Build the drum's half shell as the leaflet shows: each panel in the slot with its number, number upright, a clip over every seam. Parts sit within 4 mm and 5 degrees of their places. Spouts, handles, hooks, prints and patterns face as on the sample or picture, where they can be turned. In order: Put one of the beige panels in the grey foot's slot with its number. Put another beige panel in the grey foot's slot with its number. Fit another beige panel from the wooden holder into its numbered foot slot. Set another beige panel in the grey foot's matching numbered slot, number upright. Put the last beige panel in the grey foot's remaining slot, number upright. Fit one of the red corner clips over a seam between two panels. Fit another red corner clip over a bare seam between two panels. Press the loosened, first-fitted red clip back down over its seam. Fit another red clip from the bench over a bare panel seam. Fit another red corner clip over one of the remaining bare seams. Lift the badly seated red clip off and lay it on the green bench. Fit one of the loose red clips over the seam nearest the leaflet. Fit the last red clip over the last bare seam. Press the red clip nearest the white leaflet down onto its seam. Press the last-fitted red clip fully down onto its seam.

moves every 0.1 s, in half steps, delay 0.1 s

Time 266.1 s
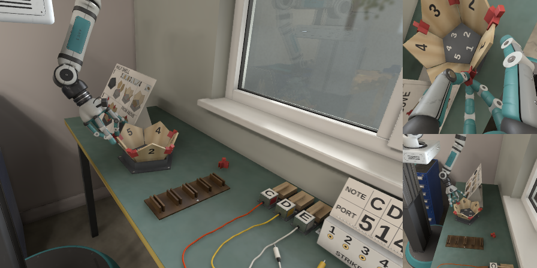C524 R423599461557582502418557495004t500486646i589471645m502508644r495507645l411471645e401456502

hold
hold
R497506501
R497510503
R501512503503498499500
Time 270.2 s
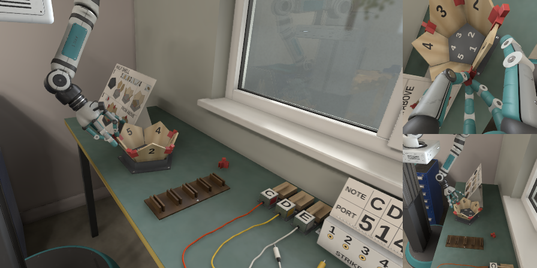C524 R423599460561578513422562494004t500486646i589471645m502507643r494506645l411471645e400464503

Rm491482486r514484484
hold
R504498501490506503500
R502494505481510506500
R501492509480510507500
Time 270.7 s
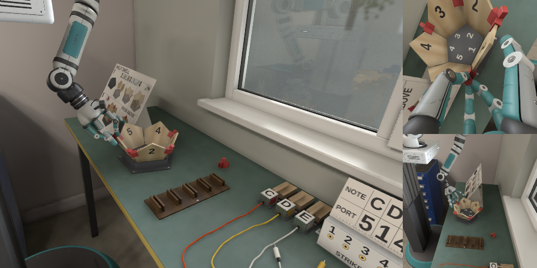C524 R423599460560579506421561493004t500486646i589471645m502507643r494507645l411471645e400461503

R501494509483510506500
R501498503493504502500
R501500496504498500500
hold
R500500496
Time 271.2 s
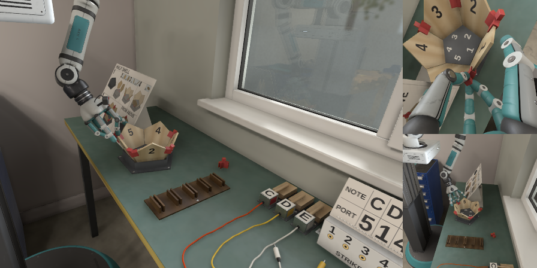C524 R423598461558581498419558492004t500486646i589471645m502507643r494507645l411471645e399455503

hold
hold
hold
Rt500513490m500498497r502498496
Rt500490498m504506500r496506500
Rt500490498m505505500r495505500
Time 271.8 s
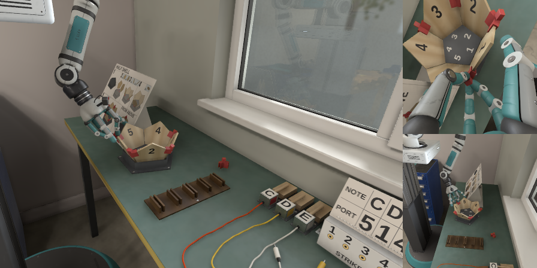C524 R423598461558581499419558492005t500486646i589471645m502508643r494508645l411471645e399455503

Rt500490498m506505500r494505500
Rt500490501m505505500r496506500
Rt500495503m507507502r495508501
Rt500499503m508508503r495508502
Rm506506503
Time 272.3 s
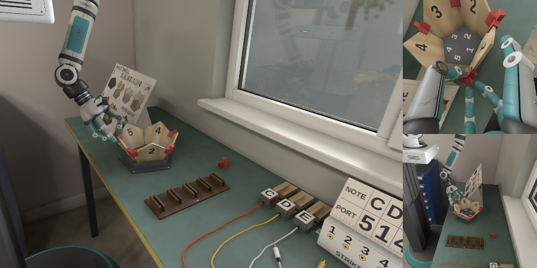C524 R423599461558581499419558492028t500472645i589471645m510516643r487516644l411471645e399455503

Rr499503502
hold
hold
hold
R488478498
R477460498
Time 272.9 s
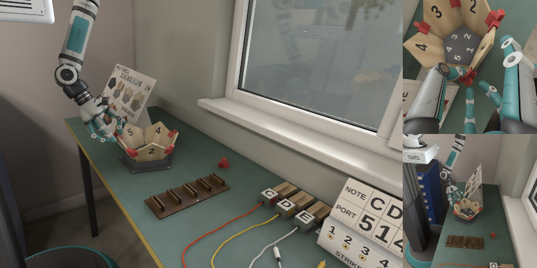C524 R423598461558581498419558492037t500473646i589471645m515522646r484522647l411471645e399455503

R482470497
hold
hold
hold
R499500497i508497495l504501501
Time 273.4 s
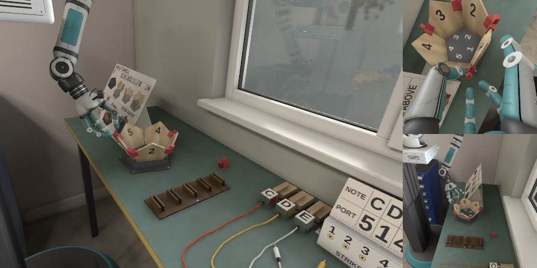C524 R420593461558581499419558492037t500473646i589471645m516522646r485522647l411471645e393450504

Ri512496493l511504504
R499498497i513496492l517505506
Ri512496491l517506505
Ri510497492l514505503
Ri509497492l510503501
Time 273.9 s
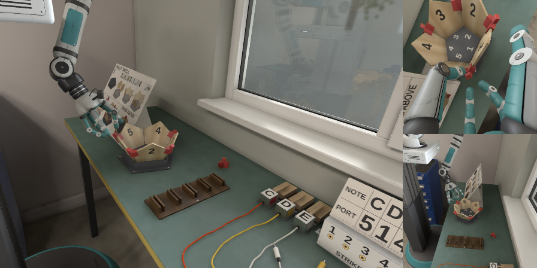C524 R420593461558581499419558492037t500473646i605466635m516522646r485522647l429477651e393450504

Rl508502500
Ri503499497l507502500
Rl506502499
Rl506502499
Rl505502499
Rl505502499
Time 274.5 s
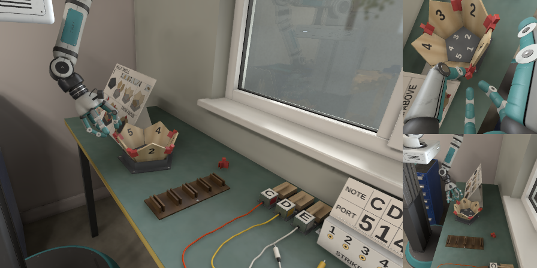C524 R420593461558581499419558492037t500473646i611464630m516522646r485522647l443481650e393450504

Rl505502498
Rl505502498
Rl505502498
Rl505501498
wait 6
R501498496510500502500
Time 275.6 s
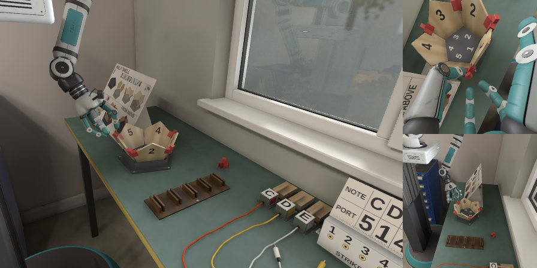C524 R420593461558581499419558492037t500473646i611464630m515522646r485522647l453484647e393450504

R502498494519500505500
R504500491523504507500
R503500493526508510500
R500498494528510511500
R500498494526512510500
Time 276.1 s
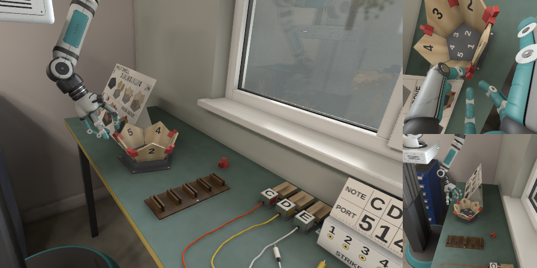C524 R420593461554584510416554504037t500473646i611464630m516522646r485522647l453484647e403453502

R502500494522512510500
R502500494516512508500
R501498496509506504500
R499498497504502501500
hold
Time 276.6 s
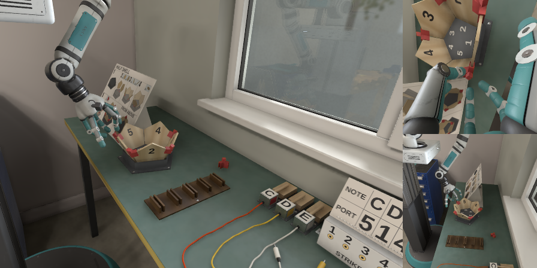C524 R421593460549585520413545521037t500473646i611464630m516522646r485522647l453484647e416455496

hold
R507508498500498500500
R513516501498496499500
R515518501496494499500
R513516501
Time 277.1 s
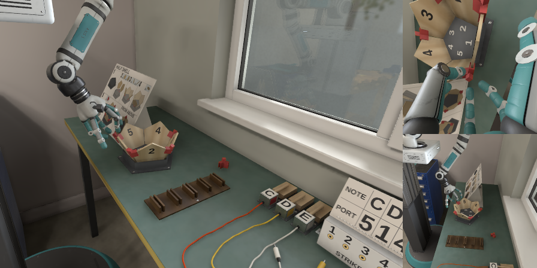C524 R422595460549585520413545520037t500473646i611464630m516522646r485522647l453484647e419456495

R507510498500498500500
R501502498500498500500
Rl500501500
hold
Rt500510501m496494501r504494501l499502501
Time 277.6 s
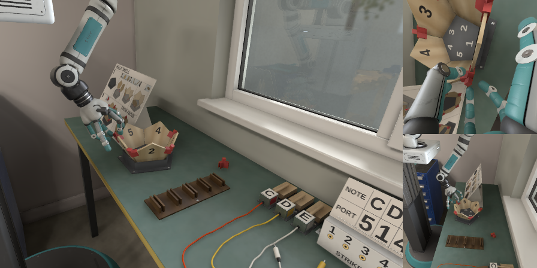C524 R423598461549585521413546517037t500473646i611464630m516522646r485522647l454484646e421458493

Rt500514499m494492498r506492498
Rt500519493m491487493r509487493l498501501
Rt500522488m491488492r509487492
Rt500521487m491488491r508488491l497501500
Rt500519489m492489491r508487491l496500500
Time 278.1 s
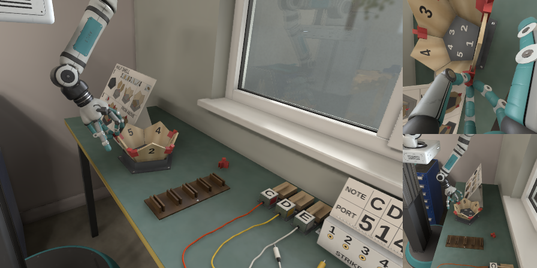C524 R424597461549585521413546517011t500489644i611464630m508511642r491514644l454486647e421458493

Rr507487491l495498500
Rr506487492l495497500
Rl496496500
Rl498496500
Rt500518488m492489491r505487492l500496501
hold
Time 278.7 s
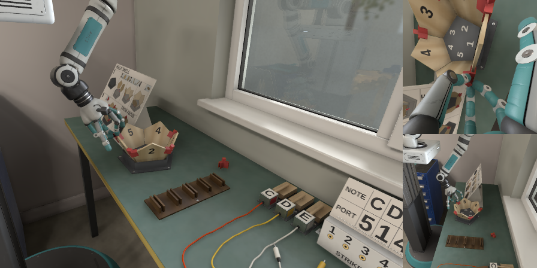C524 R424597461549585521413546517009t500490645i611464630m507510641r492514644l451484646e421458493

hold
R501502498497502503500l503502500
R501504498493504506500l505504500
R501502498488508508500l506506500
R498498499482512513500l506506501
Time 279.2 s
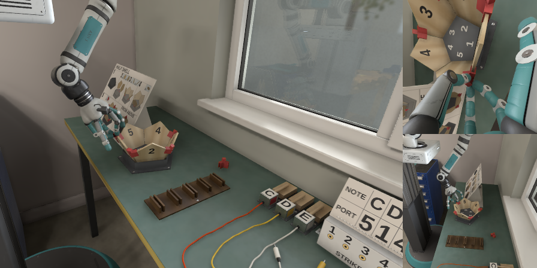C524 R424597461548585519413546516009t500490645i611464630m507510641r492513644l453484646e421457493

R496494500479512516500l502504502
R494492500476512517500l498502503
R494490498479512516500
R492490499484512513500
R493494497490510509500
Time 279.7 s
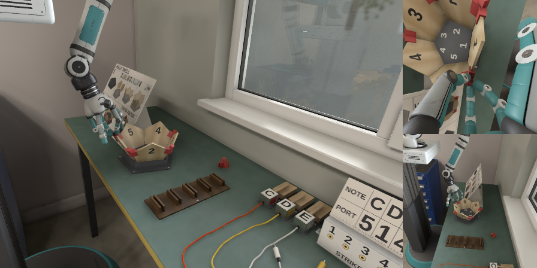C524 R423596461540592501410539518010t500489645i611464630m508510642r493513644l462491646e417444494

hold
hold
hold
Rt500504496m502503499r496504500l490491500
Rt500490499m504506500r495506500l491488500
R498498495499502504500m504506500l491485500
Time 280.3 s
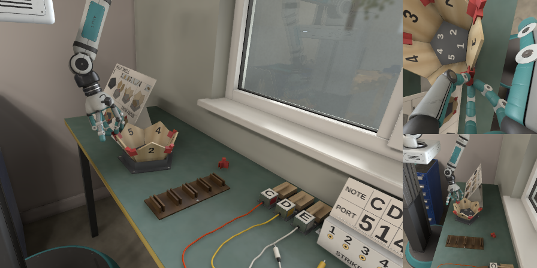C524 R422595461537593496409537519013t500488645i611464630m510512642r493515643l459489646e416442494

Rt500489498m504506499r495506499l489487500
Rt500492501m504506499r496506499l486491501
Rt500496502m504506499r496506500l485498501
Rt500500502m504505500l487505502
Rr499502500l490509502
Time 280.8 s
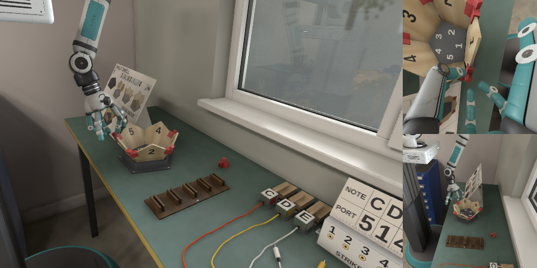C524 R422595461536593495409536520036t500475645i611464630m516520641r486524643l452480645e416441494

Rl494511502
Rl497512502
Rl500508502
Rl502499502
Rt500499501m499500503r500498502l504493500
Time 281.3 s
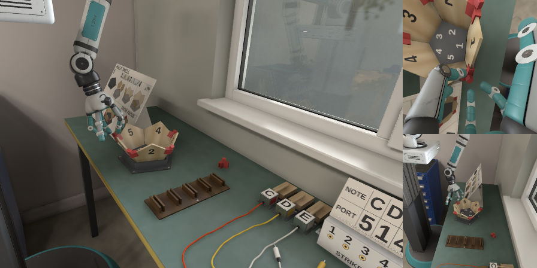C524 R422595461536593495409536520038t500477646i611464630m518523641r485525643l450494648e416441494

R497498497t500498501m497498502r500497502l503492499
R495494496503498497500m498498502r500498502l502492498
R493488495507496494500m499499502l501489497
R493486495508494495500l501489497
R493488497508496495500r500499501l500498499
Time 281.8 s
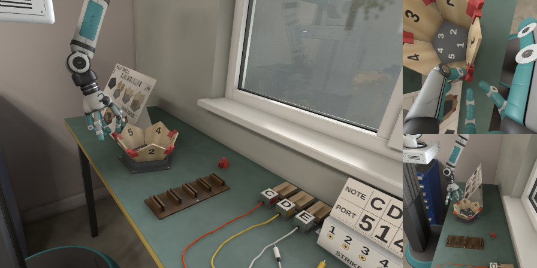C524 R421594461539592499410538519037t500475646i611464630m516522645r485523645l454481646e415441495

Rt500499500m499500501l499504501
R499498497503498499500m499500501l499506502
Rr500499501
Rl500502501
Rt500502500i502499499l473493502
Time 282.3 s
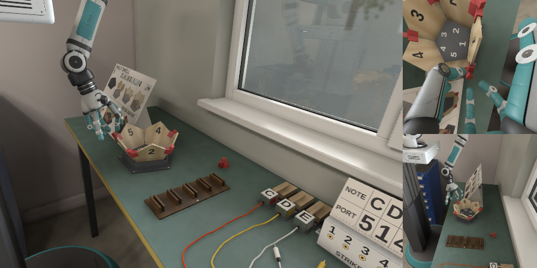C524 R421593461540592502410539519037t500474647i611464630m516522646r485522646l453484646e414442495

R497498497496494494500t500504500m498497501r502497500l434479482
R495498496493488491500i501500500r502496500l440481481
R495498496490482488500m498496500
R496498494490482486500t500505498i498501502m498496498r503496498l490497492
R496498494492484486500t500501500i500500501m499499500r501499500l497499497
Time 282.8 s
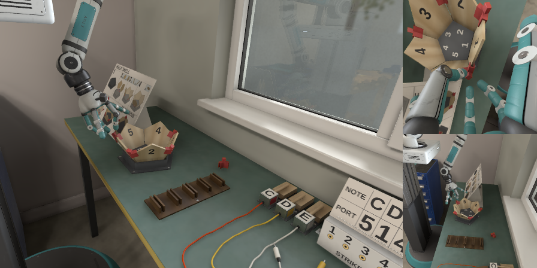C524 R420592461547588501412546507029t500478646i613463629m514519647r487518647l389464631e408444498

R498498495492486488500
Rt500498501r499501501
R499500497499498497500
hold
hold
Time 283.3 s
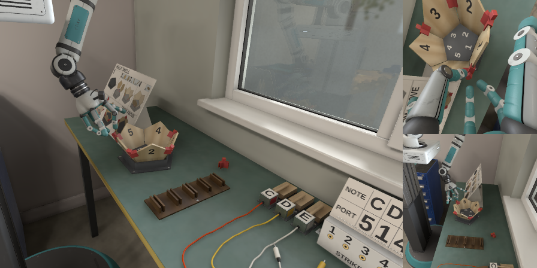C524 R420592460553585501415553498028t500478646i612464630m513518647r487518647l387463629e400448502

R505508498
R511516498
R515518499
R515518501
hold
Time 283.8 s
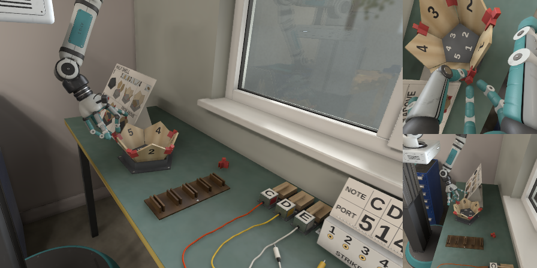C524 R422596461553585501415553498028t500478647i612464630m513518647r487518647l387463629e404450501

R501502498
hold
hold
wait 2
Rt500503500m498497500r502497500
Rt500505500m497495500r503496500
